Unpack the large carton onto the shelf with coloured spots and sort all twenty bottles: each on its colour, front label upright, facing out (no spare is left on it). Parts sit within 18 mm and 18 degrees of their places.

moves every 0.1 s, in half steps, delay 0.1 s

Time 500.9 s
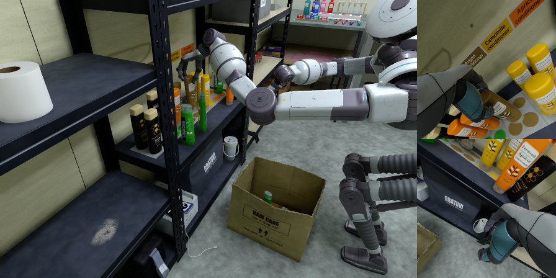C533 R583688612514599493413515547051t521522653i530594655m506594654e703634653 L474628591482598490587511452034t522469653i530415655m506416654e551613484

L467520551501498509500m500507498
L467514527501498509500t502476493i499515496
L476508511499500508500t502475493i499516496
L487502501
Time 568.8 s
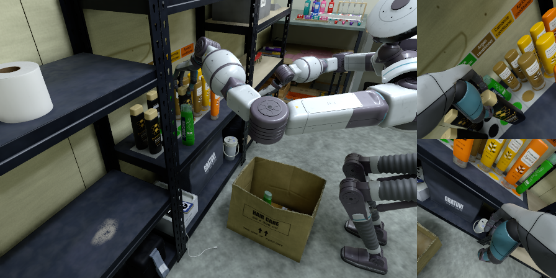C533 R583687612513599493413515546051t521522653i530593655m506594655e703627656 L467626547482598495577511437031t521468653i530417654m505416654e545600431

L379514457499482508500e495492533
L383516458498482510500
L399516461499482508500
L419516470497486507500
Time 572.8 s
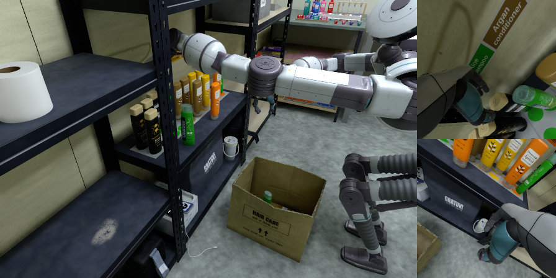C533 R583687612513599493413515546051t521522653i530593655m506594655e703627656 L431623554478590463586500450051t522478653i530406654m505406654e550585485

hold
L500520500500502500500
L500540500
L500550500
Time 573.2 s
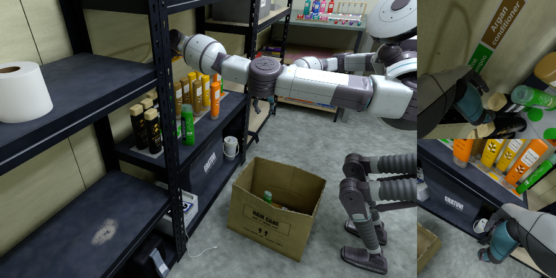C533 R583687612513599493413515546051t521522653i530593655m506594655e703627656 L431626555478590463586500449052t522478653i530406654m505406654e549586485

L499542502t500498500i500501500m500501500e498514495
L500532500t500495500i500505500m500504500
L501522498t500493500i500504500m500502500
L500514500t499500500i500501500
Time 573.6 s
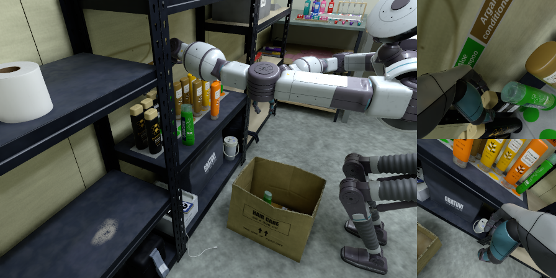C533 R583687612513599493413515546051t521522653i530593655m506594655e703627656 L431634555478590463586500449046t522475653i530409654m505409654e549590484

Lt500499500i500502500m500502500
Lt500496500i500505500m500506500
Lt500491500i500509500m500509500
Lt500496500i500503500m500501500
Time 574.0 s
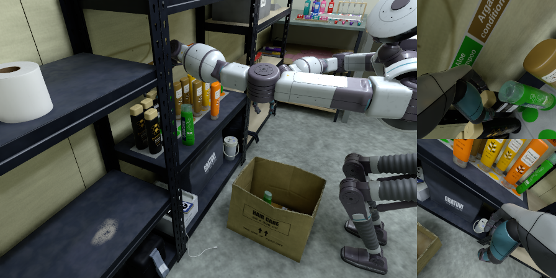C533 R583687612513599493413515546051t521522653i530593655m506594655e703627656 L431635555478590463586500449038t522472653i530413654m505413654e549591484

Lt501484496i499510497m501504498
Lt503472491i499517494m501507497
L501498498t503468489i499521493m501510496
L501488498500502500500i500523493m500511497
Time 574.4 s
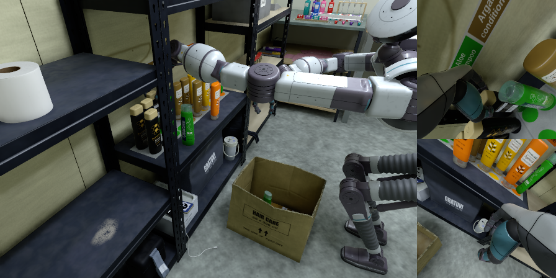C533 R583687612513599493413515546051t521522653i530593655m506594655e703627656 L431635555478590463586500449031t522466652i530415654m506415653e549591484

L501476498500504500500t503469490
L505474498500510500500
L513480495500518500500
L523486488498532499500
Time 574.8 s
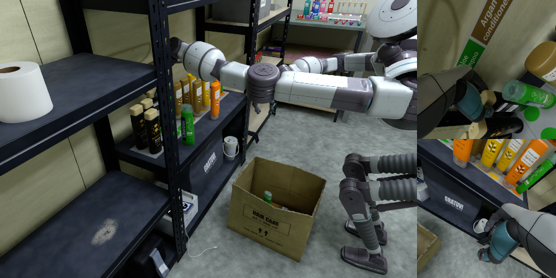C533 R583687612513599493413515546051t521522653i530593655m506594655e703627656 L431632554476590464583500444031t522467653i530416654m506416654e548590481

L530486480499544497500
L536486476501552498500
L539488475501554498500e488518397
L540492478501554498500e493516410
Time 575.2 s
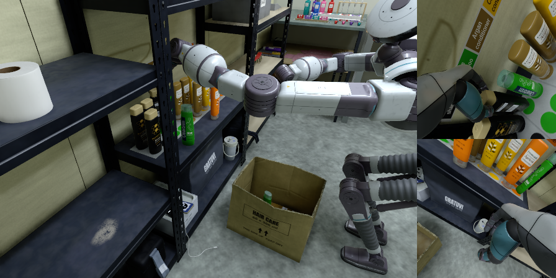C533 R583687612513599493413515546051t521522653i530593655m506594655e703627656 L437630551466590472562499421031t522467653i530416654m506416654e544594463

L539494480501554498500e497516425
L539498480501554498500e502522435
L539498480501554498500e502520444
L544502480500556500500e502522449
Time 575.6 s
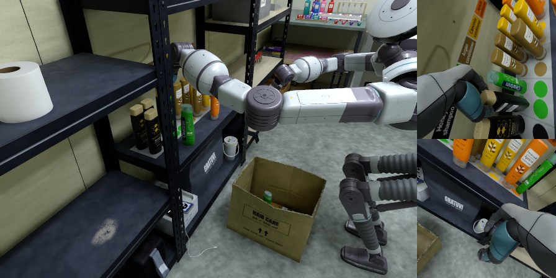C533 R583687612513599493413515546051t521522653i530593655m506594655e703627656 L445629548458590487528499404031t522467653i530416654m506416654e544597446

L550502480500560500500e504522454
L555502482500564500500e505522463
L559500484500564500500e505520474
L559500488500564500500e504520485
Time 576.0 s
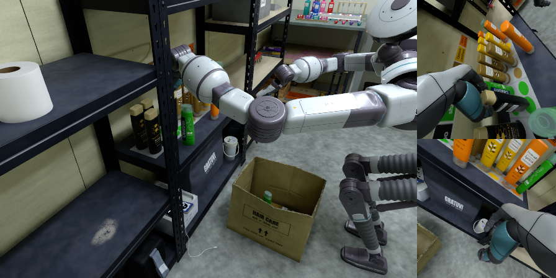C533 R583687612513599493413515546051t521522653i530593655m506594655e703627656 L455630545455589505485498401031t522467653i530416654m506416654e545602436

L560498491500562500500e501510494
L560496493498560499500
L557494494498558499500
L555496493498556499500
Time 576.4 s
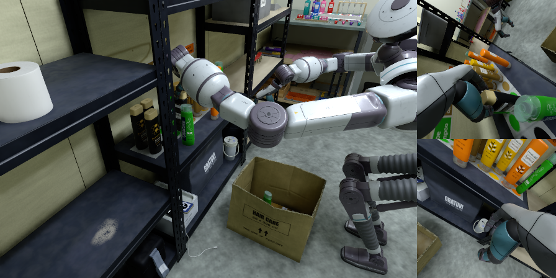C533 R583687612513599493413515546051t521522653i530593655m506594655e703627656 L468629543460589523445497416031t522467653i530416654m506416654e545605432

L553500492498554499500
L550502491497554497500
L545506487498554495500e496494529
L540508487498550495500e496492529
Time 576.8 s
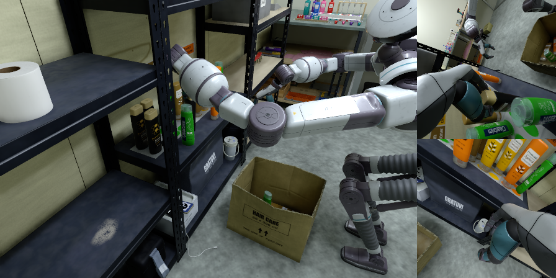C533 R583687612513599493413515546051t521522653i530593655m506594655e703627656 L479630542472589536418497443031t522467653i530416654m506416654e545607435

L532510486496544494500e497494532
L524510489496532494500e497496527
L515508491498520495500
hold
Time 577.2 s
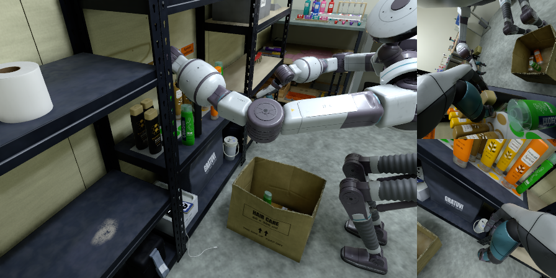C533 R583687612513599493413515546051t521522653i530593655m506594655e703627656 L485632540485590540405499468031t522467653i530416654m506416654e545606440

L503498499498502499500
hold
L500498500
hold
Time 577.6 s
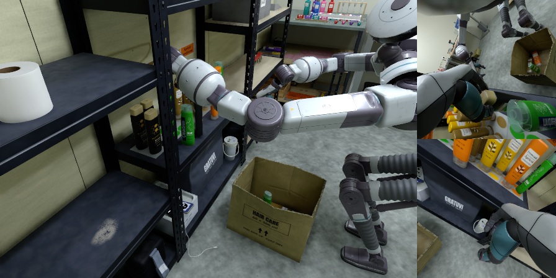C533 R583687612513599493413515546051t521522653i530593655m506594655e703627656 L486632539487591540405500470031t522467653i530416654m506416654e545606441

hold
L501506498
L501512498
L501514498
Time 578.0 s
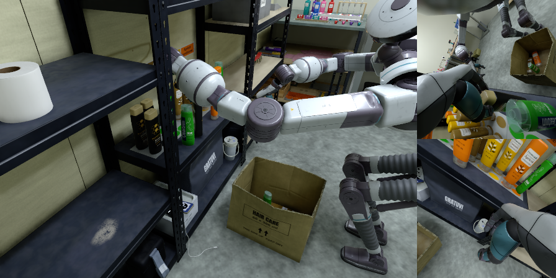C533 R583687612513599493413515546051t521522653i530593655m506594655e703627656 L486634539487591540405500470031t522467653i530416654m506416654e545606441

L500512500t503476493i499517496m500508498
Lt501492498i500506499m500503499
Lt500501500i500499500m500499500
hold
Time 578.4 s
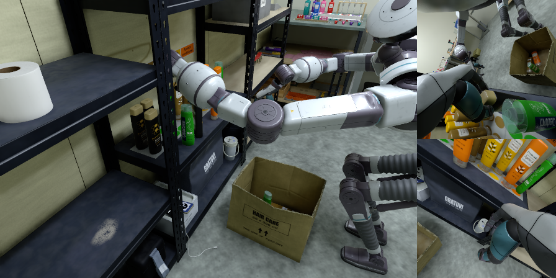C533 R583687612513599493413515546051t521522653i530593655m506594655e703627656 L486635539487591540405500470033t522468653i530415654m506415654e545607441

Li500499500m500499500
Lt500500499i500499500m500499500
Lt500502500i500497500m500497500
Lt500503500m500497500
L500498500
L500480500t500506500i500496500m500496500
L500460500t500504500i500497500m500497500
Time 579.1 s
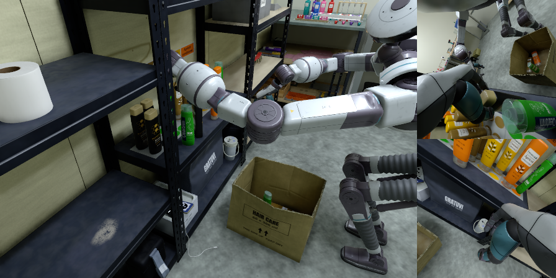C533 R583687612513599493413515546051t521522653i530593655m506594655e703627656 L486635539487591540405500470041t522472653i530411654m506411654e545607441

L501450503i500498500
L503458503502498501500
L502472510507488503500e502496475
L503486514513474506500
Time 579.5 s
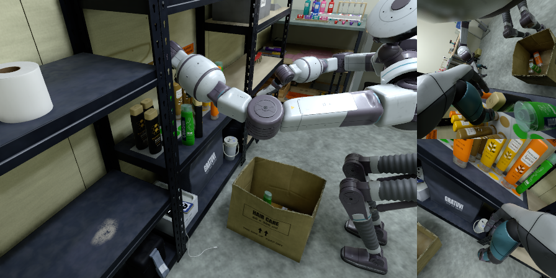C533 R583687612513599493413515546051t521522653i530593655m506594655e703627656 L486626540486590541405500468047t521475653i530408654m506408654e544604442

L502496512517460507500
L499502506517450505500
L492498492514448502500
L483492473511448496500e517512420
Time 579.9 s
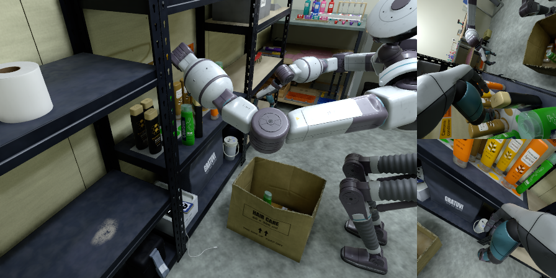C533 R583687612513599493413515546051t521522653i530593655m506594655e703627656 L485625542470585543419500442047t521475653i530408654m506408654e546609429

L475486452507448490500e518498423
L470486439504444485500e519494425
L472490442505442483500e520494428
L480502450504444485500e519494434
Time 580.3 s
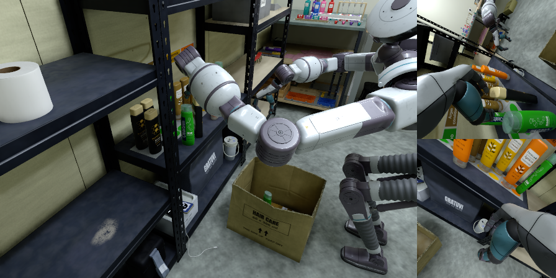C533 R583687612513599493413515546051t521522653i530593655m506594655e703627656 L480622532461587532447508415047t521475653i530408654m506408654e550609414

L484506456506450487500
L484506456507458490500
L485504463508470492500
L489502476506482496500
